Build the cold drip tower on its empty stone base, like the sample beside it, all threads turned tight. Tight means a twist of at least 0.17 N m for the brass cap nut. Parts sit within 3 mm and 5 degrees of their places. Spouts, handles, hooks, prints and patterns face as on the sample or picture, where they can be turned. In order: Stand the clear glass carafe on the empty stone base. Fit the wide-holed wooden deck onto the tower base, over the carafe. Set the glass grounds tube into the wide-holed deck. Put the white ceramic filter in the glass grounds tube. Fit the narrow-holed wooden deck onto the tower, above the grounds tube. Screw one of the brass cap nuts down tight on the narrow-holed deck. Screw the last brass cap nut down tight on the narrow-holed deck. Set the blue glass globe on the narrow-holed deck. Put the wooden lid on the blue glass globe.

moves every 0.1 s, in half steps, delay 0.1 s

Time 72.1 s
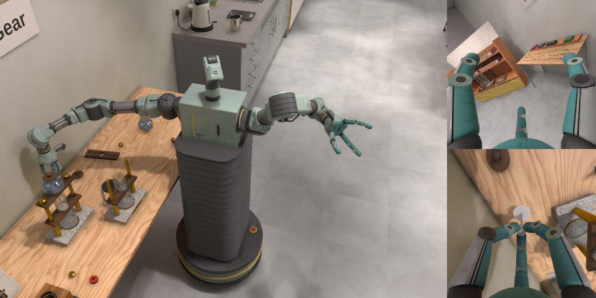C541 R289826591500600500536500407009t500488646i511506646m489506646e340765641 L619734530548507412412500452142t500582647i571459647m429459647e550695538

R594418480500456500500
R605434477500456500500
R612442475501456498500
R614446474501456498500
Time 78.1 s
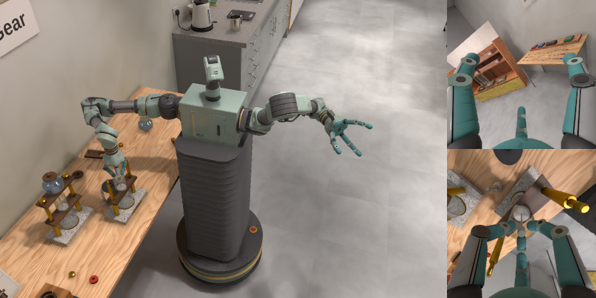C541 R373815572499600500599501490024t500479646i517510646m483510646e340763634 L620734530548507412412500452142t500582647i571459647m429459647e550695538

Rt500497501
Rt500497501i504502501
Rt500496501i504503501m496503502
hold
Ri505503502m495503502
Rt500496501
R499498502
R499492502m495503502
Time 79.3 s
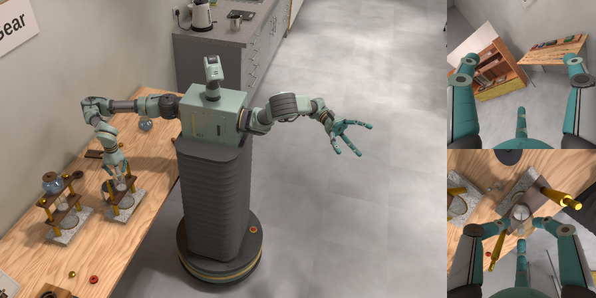C541 R373811572499600500599501490063t500460647i534519647m466520647e340761634 L619734530548507412412500452142t500582647i571459647m429459647e550695538

R447464551500522500500t500485500i513508499
R434498566500532500500t500492500
R428528574500542500500i503502500
R429544575500546500500
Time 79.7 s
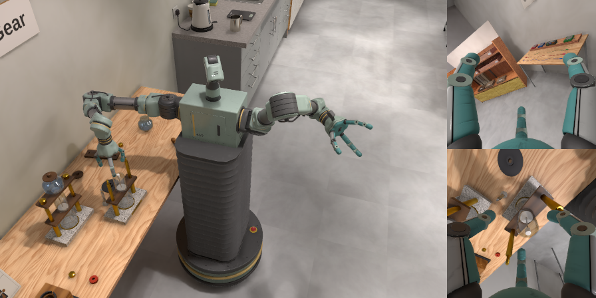C541 R363806581500600500597501475100t500442647i549529646m450529646e341760648 L620734530548507412412500452142t500582647i571459647m429459647e550695538

R431546575500546500500
R436546575500546500500
R440544576499546502500
R443544579499546502500
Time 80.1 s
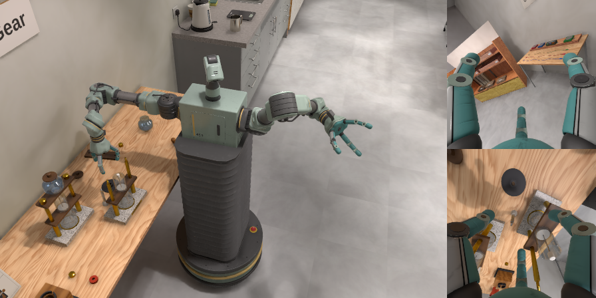C541 R351815594500600500586500449101t500442646i550529647m450529646e346759666 L619734530548507412412500452142t500582647i571459647m429459647e550695538

R446544582499544502500e533498572
R448544583500544500500e534502569
R450544583500546500500e533504562
R451546586500546500500e535502558
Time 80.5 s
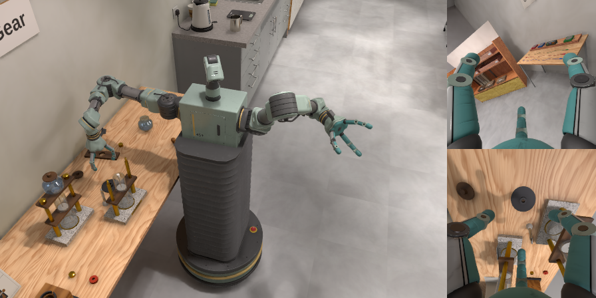C541 R341823608500600500568500427101t500442646i550529647m449529646e352759679 L619734530548507412412500452142t500582647i571459647m429459647e550695538

R455546587499546502500e535504557
R458546590499546502500
R460542590499546502500
R464544592500546500500
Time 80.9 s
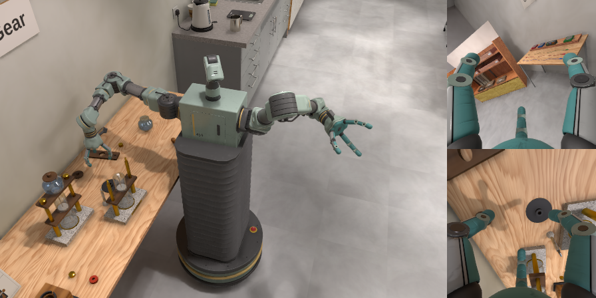C541 R332832623500600500545500411101t500442646i550529647m449529646e359759689 L619734530548507412412500452142t500582647i571459647m429459647e550695538

R466544592500546500500
R468544593500546500500e532510539
R472544594502544501500e531514536
R474544594502544501500e532518533 Le497504497
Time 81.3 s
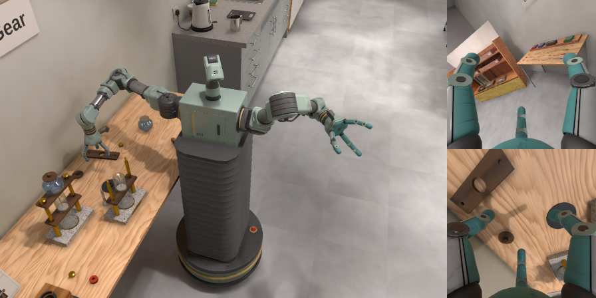C541 R326840640500600500518500402101t500442646i550529647m449529646e365761696 L619734530548507412412500452142t500582647i571459647m429459647e550695538

R477546597502544501500e531514530
R477550604499540502500e531520530 Le499502496
R483558593499532502500e525526522
R488562567499520502500e514534510
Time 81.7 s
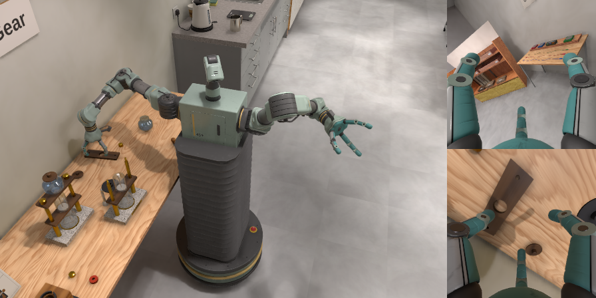C541 R321850657500600500492500400101t500442646i550529647m449529646e370764701 L619734530548507412412500452142t500582647i571459647m429459647e550696537

R495556538e504532501
R499538516
R500520506
R502504501500500500500
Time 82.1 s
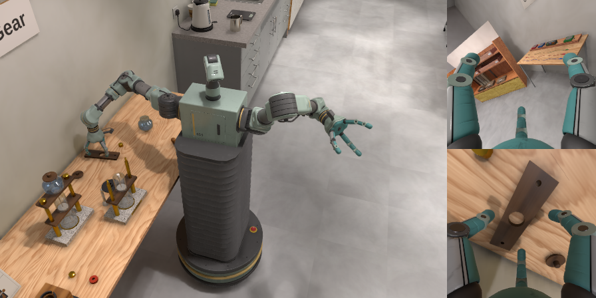C541 R320859664500600500485500401101t500442646i550529647m449529646e371768701 L619734530548507412412500452142t500582647i571459647m429459647e550696537

hold
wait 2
R502498501
hold
R502500501
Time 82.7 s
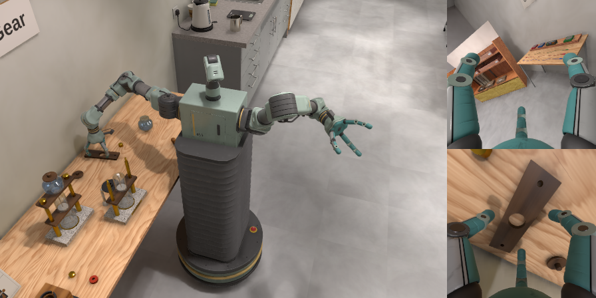C541 R320860664500600500485500401101t500442646i550529647m449529646e370769701 L619734530548507412412500452142t500582647i571459647m429459647e550696537

R502504501
R501512498
R501520498
R501524498500498500500
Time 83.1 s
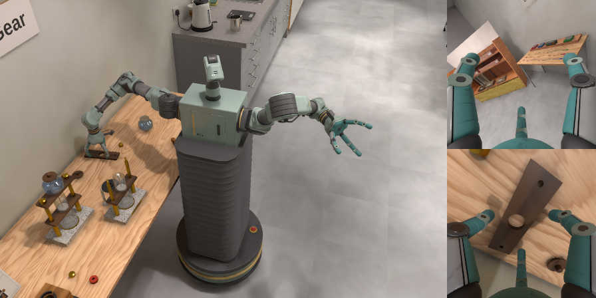C541 R320861664500600500485500401101t500442646i550529647m449529646e370769700 L619734530548507412412500452142t500582647i571459647m429459647e550696537

R502524501
R500518500
R501512502
hold
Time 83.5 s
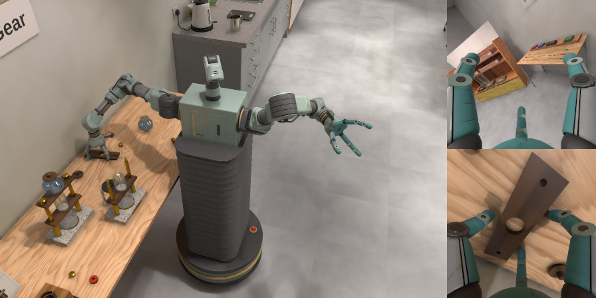C541 R319866663500600500486500401101t500442646i550529647m449529646e369771699 L619734530548507412412500452142t500582647i571459647m429459647e550696537

hold
R502498501
Rt500506500i496498500m504498500
Rt500514500i490494500m511494500
Rt500512500i490494500m511494500
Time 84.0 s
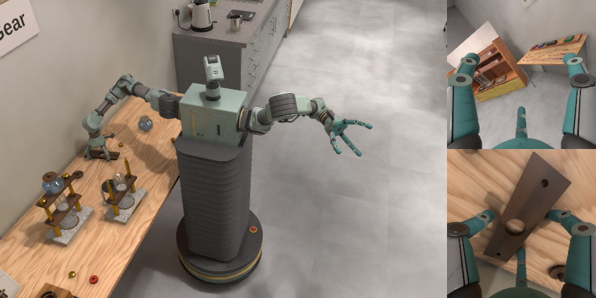C541 R319867663500600500486500401099t500443646i550529647m450529646e369772699 L619734530548507412412500452142t500582647i571459647m429459647e550696537

Ri490494500m511494500
Rt500499500i497498500m502498500
Rt500504500i495497500m504497500
Rt500510498i490493498m509493498
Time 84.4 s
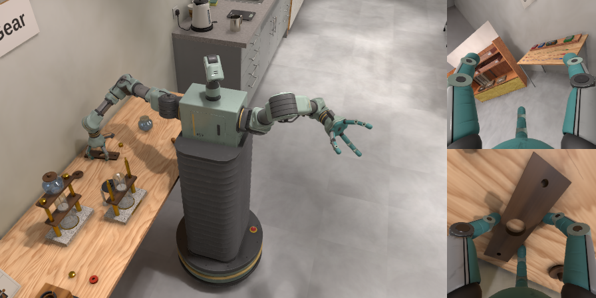C541 R319866663500600500486500401079t500452647i541524647m459524646e369772699 L619734530548507412412500452142t500582647i571459647m429459647e550696537

Rt500514498i487491498m513491498
hold
Rt500517497i489489498m512489498
Ri491489498m509489498
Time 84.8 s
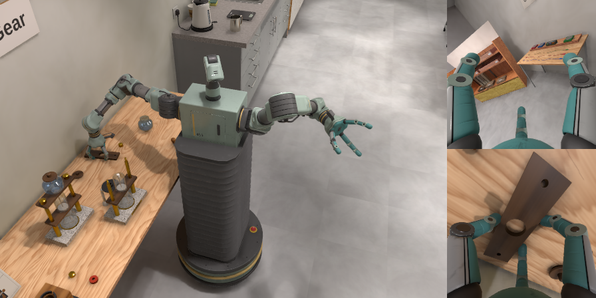C541 R319866663500600500486500401070t500453647i534522646m466522646e369772699 L619734530548507412412500452142t500582647i571459647m429459647e550696537

Rt500516498m507489498
Ri493488498m507488498
hold
Rt500516497i494487498m506488498
R502494501
R502486501e503502503
R502468499i495488498m505488498
R502448494500498500500
R504428474500494500500i496488498m504487498
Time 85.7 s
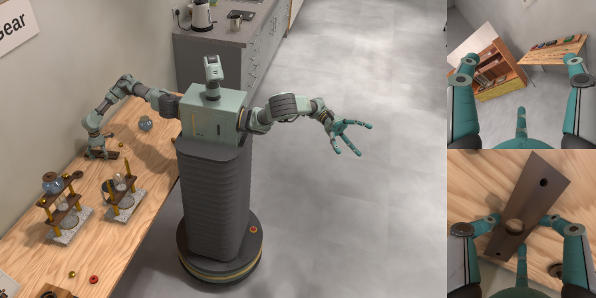C541 R319864663500600500486500401070t500453647i535521646m466521646e369770700 L619734530548507412412500452142t500582647i571459647m429459647e550695537

R506414445500490500500e491462495
R508418412500482500500
R510432390500474500500
R514446377500468500500e450480450
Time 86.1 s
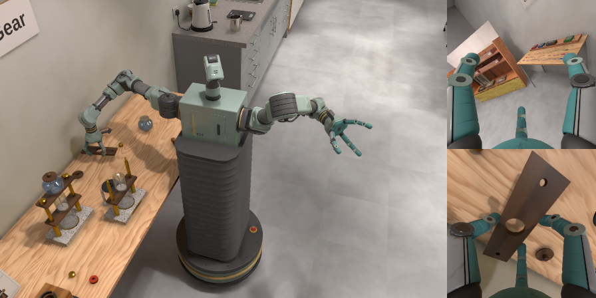C541 R320850653500600500494500400070t500452647i535521646m465521646e366763696 L619734530548507412412500452142t500582647i571459647m429459647e550695537

R517448374500464500500e448486443
R523448375500464500500e452492444
R526446378500462500500e452494438
R532446380500462500500e451496435
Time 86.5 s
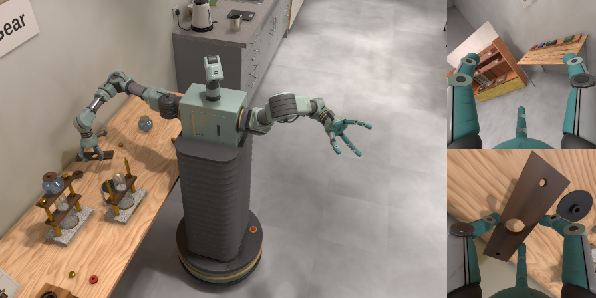C541 R322842633500600501513501401070t500452647i535521646m465521646e359762689 L619734530548507412412500452142t500582647i571459647m429459647e550696537

R534444381498462499500e453498427
R538444382500462500500e453500421
R541444383500462500500
R548444383500462500500
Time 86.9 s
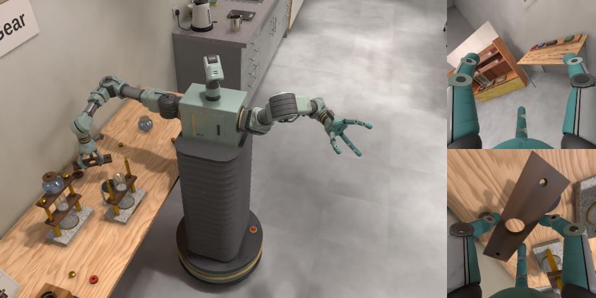C541 R329832609500600501538501408070t500452647i535521646m465521646e349761673 L619734530548507412412500452142t500582647i571459647m429459647e550695538

R551444386498464499500
R555444387498464499500
R558444390500462500500
R562444391500462500500
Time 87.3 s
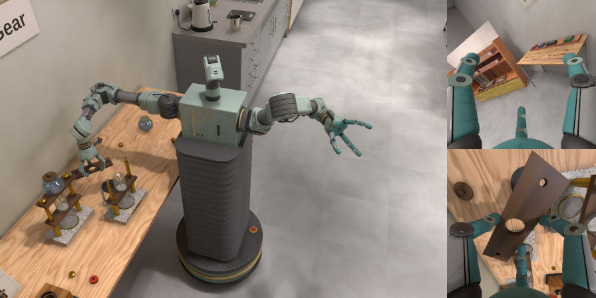C541 R338822588500600500558500419070t500452647i535521646m465521646e343761656 L619734530548507412412500452142t500582647i571459647m429459647e550695538

R565444394500462500500
R571444396500464500500
R574444399500464500500
R578444400500462500500e500474383
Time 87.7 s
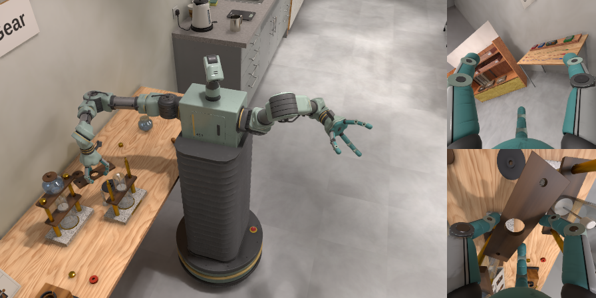C541 R349813569500600501575501434070t500452647i535521646m465521646e340760636 L619734530548507412412500452142t500582647i571459647m429459647e551695538

R579446405498462499500e507474379
R583446406500462500500e515466381
R586446409500464500500e521470381 Le496500499
R590446410500464500500i488493497m512493497
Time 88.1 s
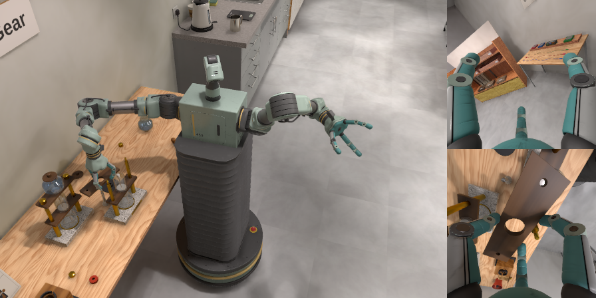C541 R363804552499600501589501454070t500451647i535519646m466520646e342754615 L619734530548507412412500452142t500582647i571459647m429459647e550696538

R594444411499464498500
R597446412499468498500i488495497m509492497
R598448417498474499500i496496499m503488498
R594450424498482499500i498493498m504486497
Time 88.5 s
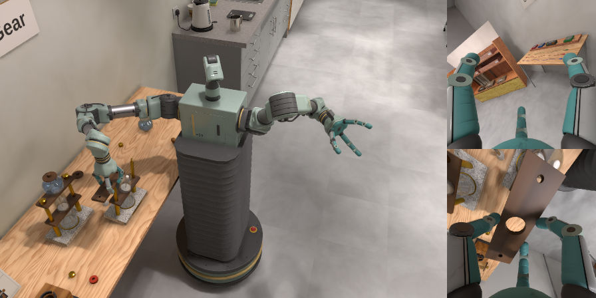C541 R379795536500600501596500474064t500453647i528520645m471523645e349748595 L619734530548507412412500452142t500582647i571459647m429459647e551695538

R584456435
R564464453500496500500
R543476469500498500500i499492499m504486497
R521486485
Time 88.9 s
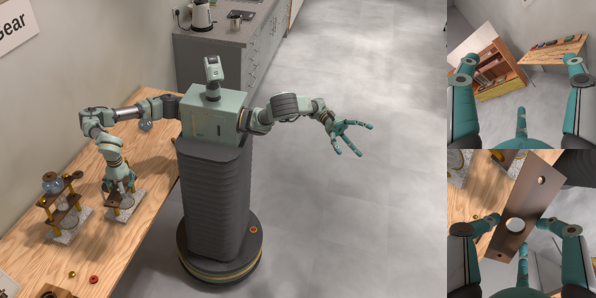C541 R394788524500600501598501480064t500453647i528520645m470522645e358742582 L620734530548507412412500452142t500582647i571459647m429459647e551695538

hold
R499496502498500499500i501492500m504486498
hold
hold
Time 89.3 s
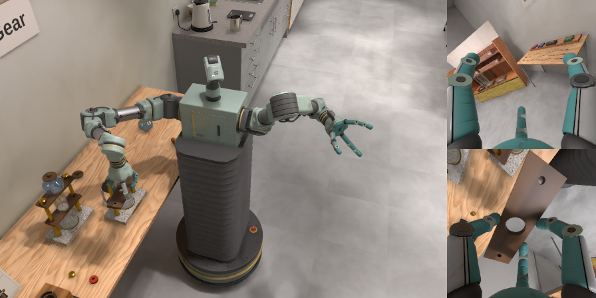C541 R395787523500600500598500480064t500453647i528520645m469522645e358741581 L620734530548507412412500452142t500582647i571459647m429459647e551695538

Rm503485497
hold
Ri502492499 B501501497
B502504490
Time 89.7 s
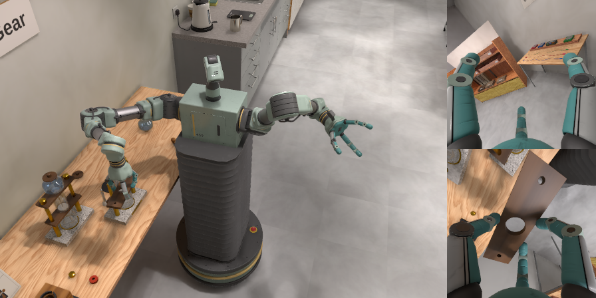C541 R395787523500600500598500480064t500453647i528520645m469522645e358741582 L620734530548507412412500452142t500582647i571459647m429459647e551695538

Ri503491500 B504510478
Ri495493498m508492498 B506515466
B509520454
B511524444
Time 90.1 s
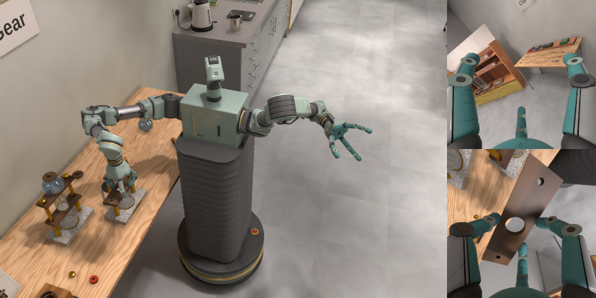C541 R391787527500600500596500473064t500453647i529520645m469522645e359742589 L616734518541507409409500459142t500582647i571459647m429459647e547695529

Rm508489498 B513528435
B515531428
B517533422
B518535418
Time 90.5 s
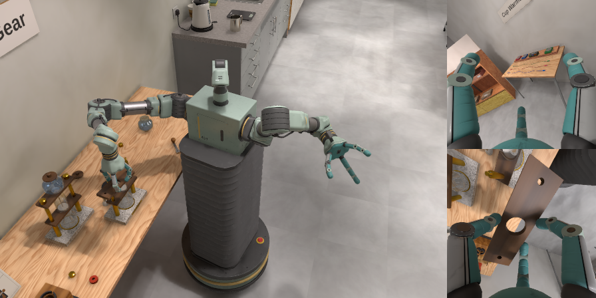C541 R384787537500600500590500456064t500454647i528520645m470524646e364742605 L603734487524507403403500476142t500582647i571459647m429459647e536695509

Rm507487497 B518536416
B518536416
B517535417
B516533421
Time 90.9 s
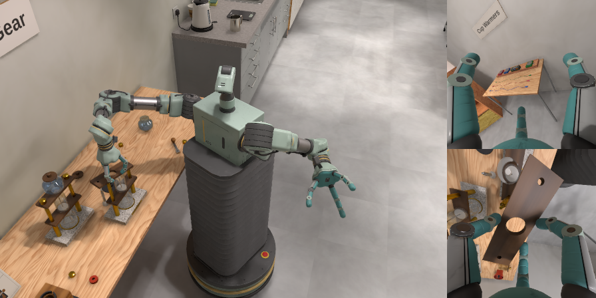C541 R378787549500600500579500439064t500454647i528520645m469523646e371742618 L582734455504508400400500496142t500582647i571459647m429459647e523695494

B515531426
B514529433
B512525441
B510521451
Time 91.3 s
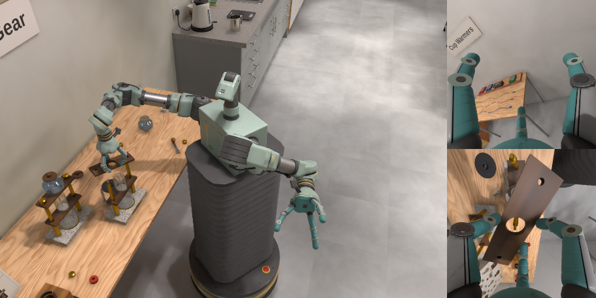C541 R374787565500600500563500422064t500454647i528520645m469523646e384741635 L551734426480508402402500520142t500582647i571459647m429459647e501695476

B508516462
B505512474
Rm507486497 B502506486
hold
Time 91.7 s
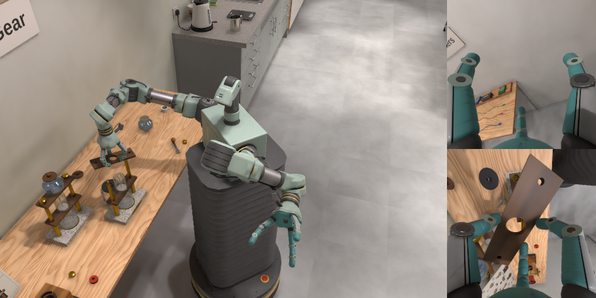C541 R373787572500600500555500416064t500454647i528520645m469523646e389741640 L535734416471508405404500529142t500582647i571459647m429459647e493695472

hold
hold
hold
hold
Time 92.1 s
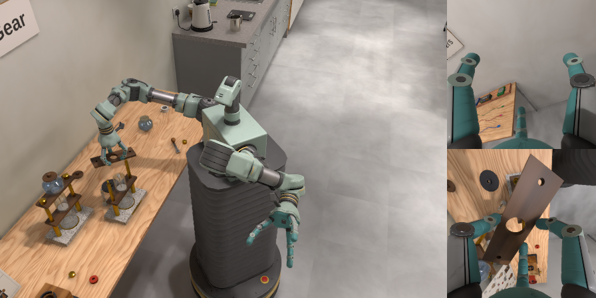C541 R373787573500600500554500416064t500454647i528520645m469523646e389741640 L535734417471507405404500530142t500582647i571459647m429459647e493695472

hold
hold
hold
hold
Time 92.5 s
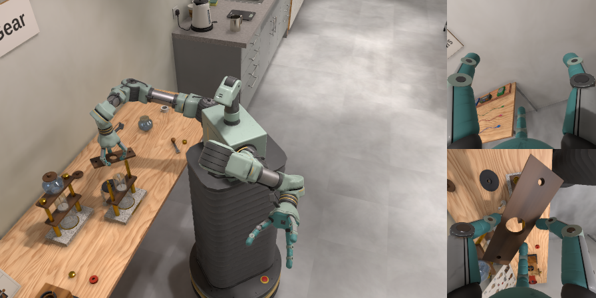C541 R373787572500600500554500416064t500454647i528520645m469523646e389741639 L535734416471507405404500530142t500582647i571459647m429459647e493695472

hold
hold
hold
R504502501500496500500m506486496
R508506500500490500500
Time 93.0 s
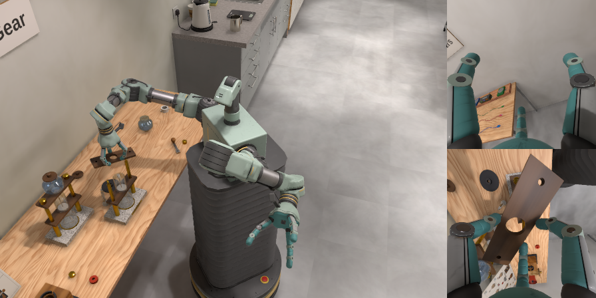C541 R373787572500600500555500416064t500454647i527520645m469523646e389742639 L535734416471507405404500530142t500582647i571459647m429459647e493695472

R511510499500480500500
R511512499500470500500
R509514498500462500500m509491497
R508516500500458500500
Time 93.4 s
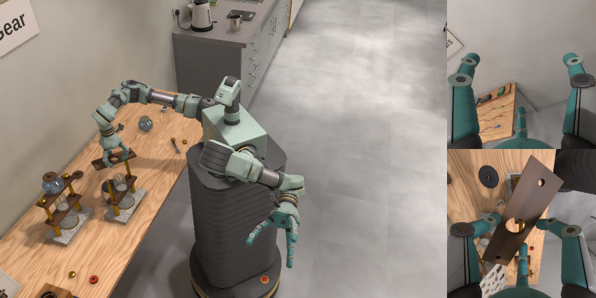C541 R375790572500600500567500426064t500454647i527521645m468523645e389744639 L535734417471507405404500530142t500582647i571459647m429459647e493695472

R506518500500458500500
R506518502500458500500
R506520502500458500500m507489498
R506520502500458500500
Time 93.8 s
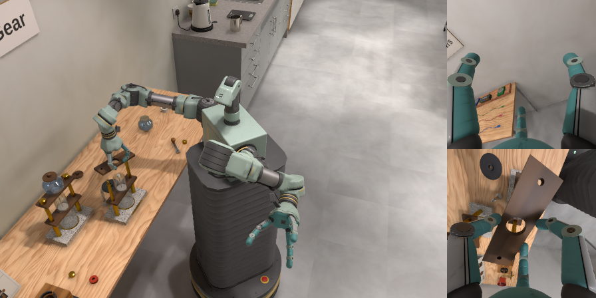C541 R375793572500600501584500446063t500454647i527521645m469524645e388749639 L535734416471507405404500530142t500582647i571459647m429459647e493695472

R504520501500460500500
R502522501500466500500
R502520501499478502500
R502518501
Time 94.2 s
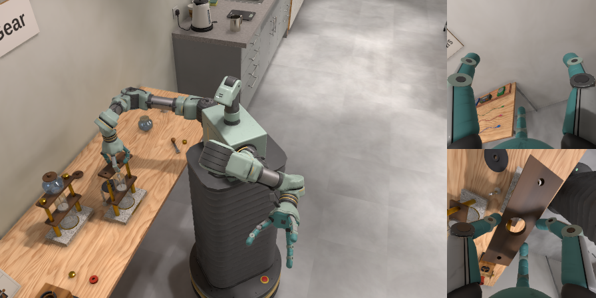C541 R376798571500600501594500465063t500454647i527521645m469523645e387754639 L535734417471507405404500530142t500582647i571459647m429459647e493695472

hold
hold
Rm504489498
hold
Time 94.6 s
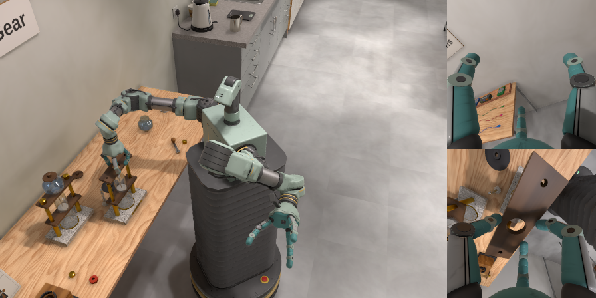C541 R376799571499600501594501466061t500455646i526521645m472522645e387755639 L535734417471507405404500530142t500582647i571459647m429459647e493695472

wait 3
R503496503
Ri497490498m503490498
hold
hold
R499496502499500498500
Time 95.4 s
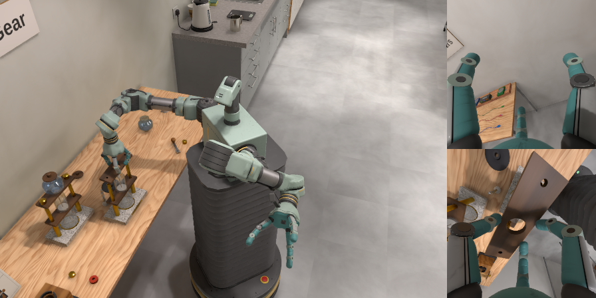C541 R376799572499600500594501466061t500455646i526521645m472522645e387755639 L535734417471507405404500530142t500582647i571459647m429459647e493695472

R499496502496498493500
R498496501494498486500
R496496501491498481500
R496496501491500481500
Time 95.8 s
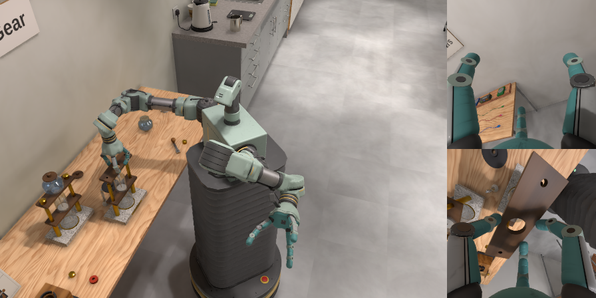C541 R375799571507600497594493467061t500455646i526521645m472522645e387756640 L535734416471507405404500530142t500582647i571459647m429459647e493695472

R498496499494500486500i498489498
R500496500497500491500
hold
hold
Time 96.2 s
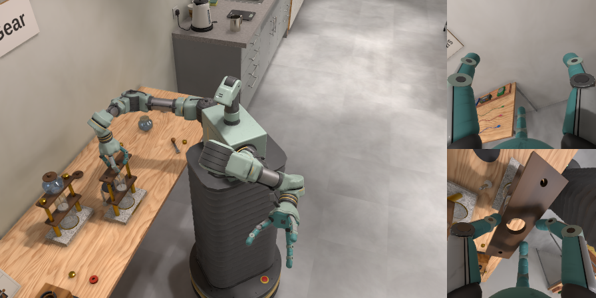C541 R375798571514599495593485468061t500454646i526521645m472522645e387757640 L535734417471507405404500530142t500582647i571459647m429459647e493695472

hold
R504498501501502502500m502490498
hold
hold
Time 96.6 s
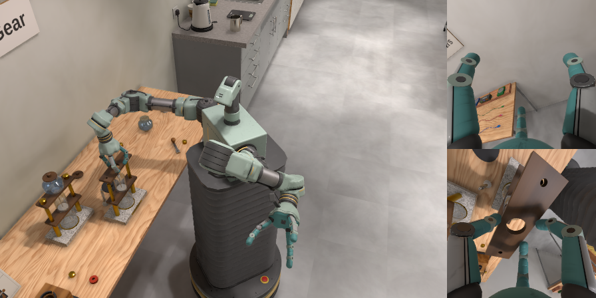C541 R375799571514599495593485467061t500454646i526521645m472522645e387757640 L535734417471507405404500530142t500582647i571459647m429459647e493695472

R502496501499502502500
hold
Ri498489498m501490498
hold
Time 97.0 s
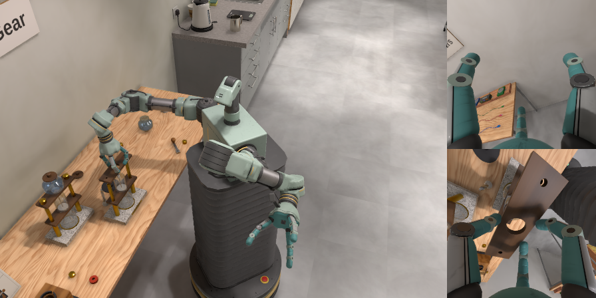C541 R375798571513599495593486466061t500454646i526521645m472522645e387757640 L535734417471507405404500530142t500582647i571459647m429459647e493695472

R504498501
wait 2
Ri498488498m500490499
R502498501
R502500501
R502504501
R502508501
